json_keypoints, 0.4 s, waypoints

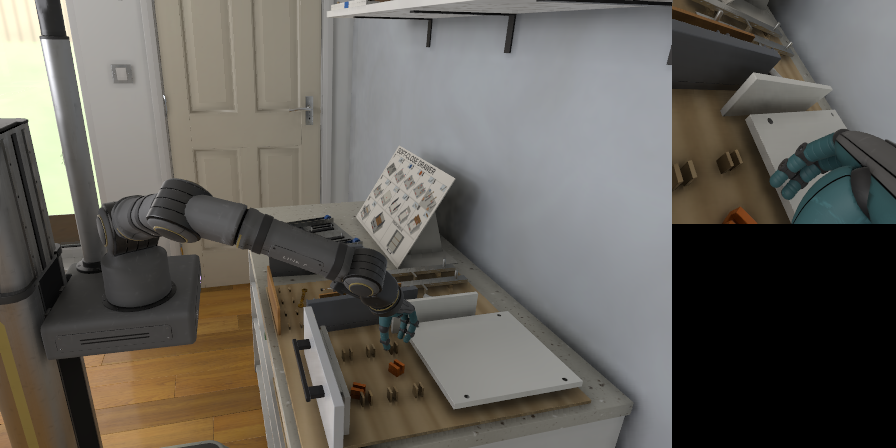R 557 -245 82, 0 0 -100, 88 48 0, 34, tips 13 16 104, 20 62 105, 5 63 105. Base. Camera 269 -963 627, 21 90 -37, 98 -22 2
{"arm": {"points": [557.4, -245.1, 201.6, 533.3, -257.3, 81.6, 580.5, -231.8, 81.5], "thumb": [12.9, 16.3, 104.1], "index": [20.0, 62.1, 105.0], "middle": [5.2, 62.8, 105.2]}, "base": [0.0, 0.0, 0.000]}

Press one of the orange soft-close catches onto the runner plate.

{"arm": {"points": [557.6, -248.4, 187.6, 534.2, -261.5, 67.5, 581.8, -236.3, 67.6], "thumb": [12.4, 15.3, 104.6], "index": [20.0, 63.5, 105.2], "middle": [5.2, 63.1, 105.7]}, "base": [0.0, -0.3, 0.000]}
